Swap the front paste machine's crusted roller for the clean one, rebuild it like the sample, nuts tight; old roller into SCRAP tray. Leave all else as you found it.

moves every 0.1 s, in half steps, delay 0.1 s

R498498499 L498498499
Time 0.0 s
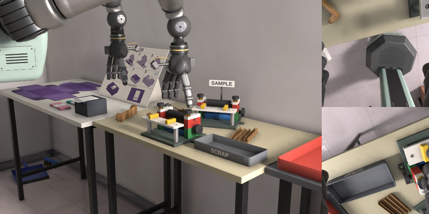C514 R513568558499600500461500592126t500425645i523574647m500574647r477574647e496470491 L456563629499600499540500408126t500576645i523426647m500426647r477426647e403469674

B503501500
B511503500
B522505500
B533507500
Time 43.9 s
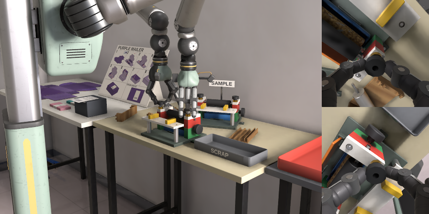C514 R522586593500600499500499400020t500481643i523578644m500518645r477578645e529467535 L497586622499600500401500513020t500520644i523418643m500482646r477423645e468486682

R498498499500386500500 L497498500500484500500t500472486i500504502m500543473e502480491
R498498499500392500500e502502497 Lt500475488i500503501m500539477
R498496499500432500500 L498496499500500500500t500478490i500503501m500536481r500501500
R498494499 L498494499t500484494i500504501m500528488r500503501
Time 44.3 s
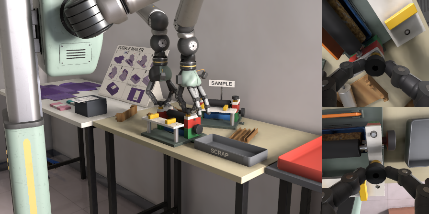C514 R522586593500600499574500433020t500481643i523578644m500518645r477578645e528467535 L497586622499600500400499495020t500520644i523422645m500482646r477423645e468483682

R498494499500496500500 Lt500487495i500502501m500524490r500501500
Li500499500
Lr500499499
Lt500486495r500498499
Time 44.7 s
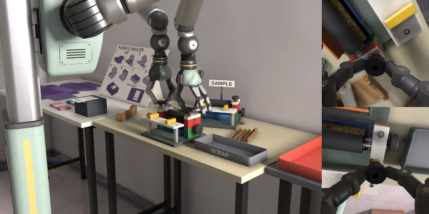C514 R522585593500600499581500442020t500481643i523578644m500518645r477578645e528466534 L497585622499600500400499495021t500521644i523423646m500481647r477424646e468483682

R498498499 L498494499
R501488498 L500480500500502500500e497482498
R508476496500502500500 L507464500500506500500
R527480490500504500500e505502479 L528454499500514500500
R549490484500504500500e515522466 L554452500500522500500
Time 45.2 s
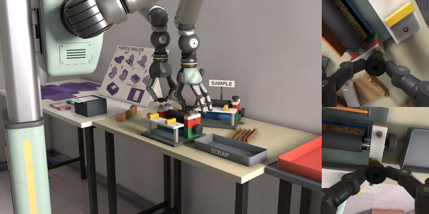C514 R523583593500600499581500441020t500481643i523578644m500518645r477578645e528465533 L498581622499600499400499498021t500521644i523423645m500481647r477423645e467480681

R569502477500506500500e515526466 L580466502500530500500
R582508473500508500500e514530471 L593484502502534501500
R587510473500510500500e516536472 L598498503500538500500t500484494m500527488
R584516470500510500500 L592512503501540498500t500481492i500499500m500531484
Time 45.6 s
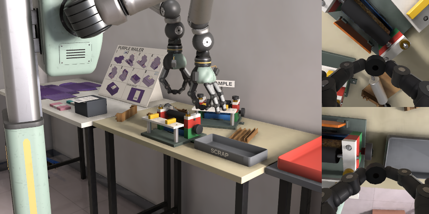C514 R538583589499600500578500437020t500481643i523578644m500518645r477578645e531470526 L514574623499600500402499519021t500521644i523423645m500481647r477423645e471475675

R582524473500510500500e512540487 L582538503501542498500t500484494i500501500m500527488
R577532477500510497500e512548497 L568560503500540497500t500481493i500501500m500531485
R568548478500510497500e512554504 L553578502498540499500t500478490i500500499m500535481
R559560481500510500500e509552514 L536588502500538497500t500475488i500499500m500539477
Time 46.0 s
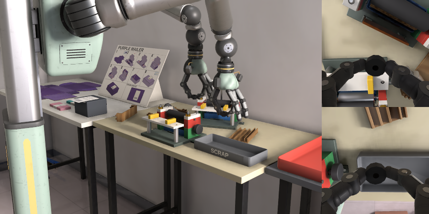C514 R556588583499600500573501432020t500481643i523578644m500518645r477578645e534478522 L533582624499600500412499547021t500521644i523424646m500482647r477423645e479479663

R542570487500510500500 L520594500500536497500t500472486m500542473
R529574491500508497500 L510592500501532498500t500469484m500545469
R512564497500506497500 L504574501501524498500
R504548498 L500556500500516497500m500545470e509534484
